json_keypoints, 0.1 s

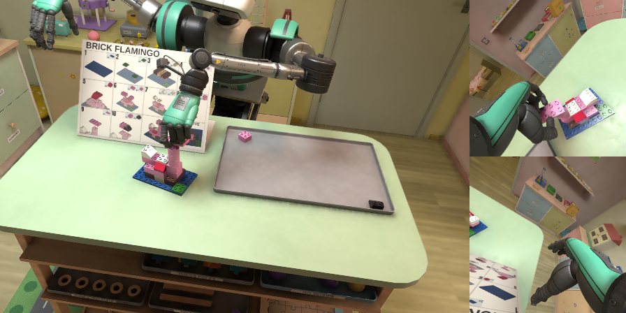R 497 -360 1105, 0 0 -100, 100 0 0, 96, tips 15 -12 123, 21 106 124, 4 106 125, -13 107 122, -28 104 102. L 619 32 936, 0 1 -100, -99 13 0, 16, tips 16 -23 108, 17 -65 109, 7 -45 63, -10 -43 56, -22 -42 51. Base. Camera 1286 357 1499, -75 -18 -63, -29 95 7
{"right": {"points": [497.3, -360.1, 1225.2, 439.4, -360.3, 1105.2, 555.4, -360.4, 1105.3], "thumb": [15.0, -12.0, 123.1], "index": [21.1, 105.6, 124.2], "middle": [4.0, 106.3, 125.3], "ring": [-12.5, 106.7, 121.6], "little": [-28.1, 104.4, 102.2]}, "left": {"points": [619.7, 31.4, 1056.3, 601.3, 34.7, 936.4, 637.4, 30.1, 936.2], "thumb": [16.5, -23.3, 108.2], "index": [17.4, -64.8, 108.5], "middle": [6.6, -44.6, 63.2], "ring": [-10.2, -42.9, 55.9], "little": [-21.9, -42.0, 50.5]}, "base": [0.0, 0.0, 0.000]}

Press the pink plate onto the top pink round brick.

{"right": {"points": [497.0, -359.5, 1225.9, 438.9, -359.6, 1105.9, 554.9, -359.7, 1105.8], "thumb": [14.9, -12.0, 123.1]}, "left": {"points": [623.6, 26.9, 1053.0, 612.8, 29.2, 933.0, 633.9, 26.7, 932.9], "thumb": [15.4, -29.2, 104.1], "index": [19.5, -52.6, 102.3], "middle": [6.6, -44.6, 63.1], "ring": [-10.5, -42.4, 55.7], "little": [-21.5, -42.0, 50.4]}, "base": [0.0, 0.1, 0.000]}
